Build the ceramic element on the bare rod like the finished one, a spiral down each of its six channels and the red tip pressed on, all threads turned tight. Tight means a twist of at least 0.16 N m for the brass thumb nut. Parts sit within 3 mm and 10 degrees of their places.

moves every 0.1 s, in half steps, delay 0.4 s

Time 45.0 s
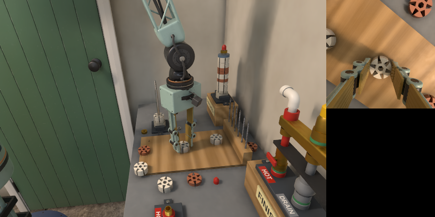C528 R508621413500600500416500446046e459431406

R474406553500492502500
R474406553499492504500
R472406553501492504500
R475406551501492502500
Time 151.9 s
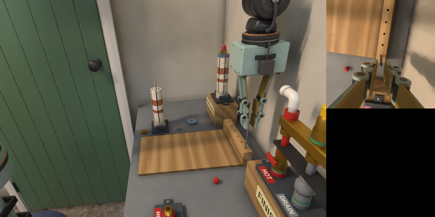C528 R561591391500600500600500505015e464438389

hold
hold
R500474500
R500448500
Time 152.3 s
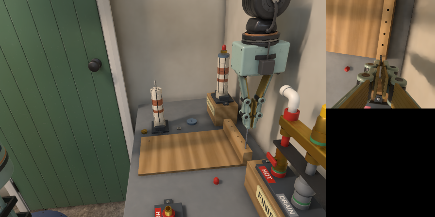C528 R561591391500600500600500505004e464438389

R498428501
R495432505
R477444519
R456458534
R440464549
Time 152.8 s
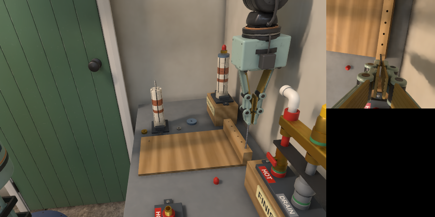C528 R561583391501600500600499505004e461432389

R432460557
R427460560
R427460560
R427460560
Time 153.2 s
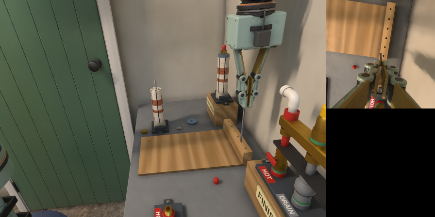C528 R554572396501600500600499505004e454420393

R427460560
R427462560
R427460560
R427460560
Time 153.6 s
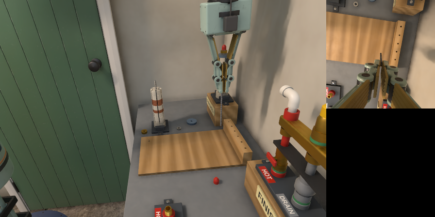C528 R538563409502600500600498505004e442405401

R427460560
R427462560
R427462560
R426464562
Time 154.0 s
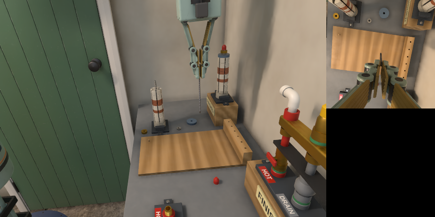C528 R522554423502600500600498505004e430392408

R426468562
R424476563
R427484560
R440490551
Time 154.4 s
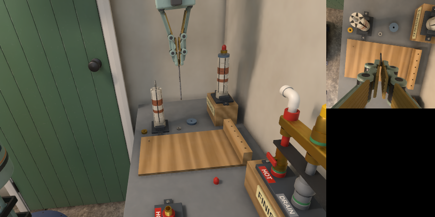C528 R506546436502600500600498505004e417382414

R458496537
R479500519
hold
hold
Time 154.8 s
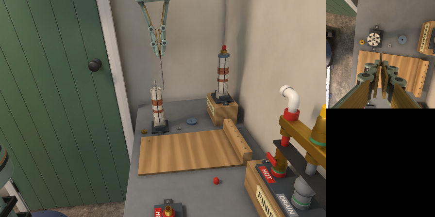C528 R489541449502600499600498505004e406376420

hold
R500510502
R500520502
R501526502
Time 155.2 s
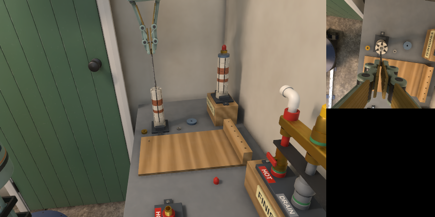C528 R485541452500600500600500505004e405376421

R500528500
R500540500500500498500
R500554500
R500562500
